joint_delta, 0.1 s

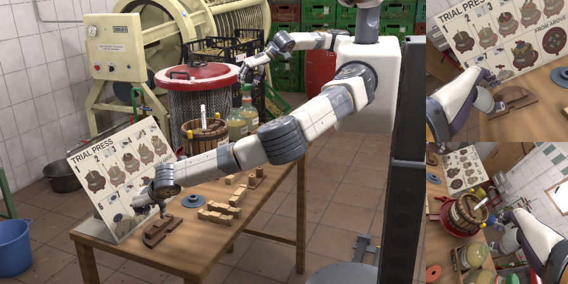R joints 91 74 -81 131 -116 52 -153, 508 -214 1088, 34 0 -94, 76 59 28, 32, tips 15 23 125, 24 70 125, 7 70 125, -10 40 66, -22 39 59. L joints 74 68 -98 66 135 -32 -34, 614 477 863, 5 -31 -95, -99 14 -10, 42, tips 15 -18 124, 23 -75 126, 6 -75 126, -10 -40 66, -22 -39 59. Torso joints 699. Base. Camera 25 1417 1530, 35 -86 -38, -93 -35 -7

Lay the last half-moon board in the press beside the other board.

R501500501500502501499501t500500500i500500500m500500500r500500500l501500499 L480486499460552496440500t500500500i500500500m500500500r500500500l500500500 T499 B500500500
